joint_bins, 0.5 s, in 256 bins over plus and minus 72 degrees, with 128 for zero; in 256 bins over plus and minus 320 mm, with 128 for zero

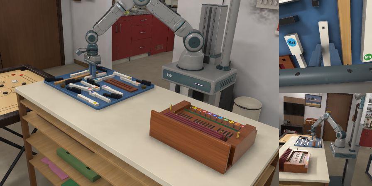R joints 53 49 10 88 -11 44 -33, 461 -420 25, 0 0 -100, -9 -100 0, 16. Torso joints 522. Base. Camera 1388 765 551, -69 -60 -39, -67 74 4

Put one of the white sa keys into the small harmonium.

122 114 129 141 130 129 135 0 128 128 128 128
